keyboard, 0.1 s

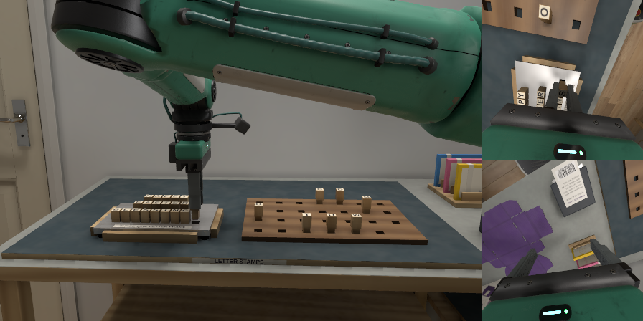R 620 74 780, 0 100 0, -95 0 30, 110. L -87 241 730, 1 100 1, -6 1 -100, 16. Base. Camera 320, 0 22 98, 100 1 0

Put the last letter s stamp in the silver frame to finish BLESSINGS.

L> f2 x16
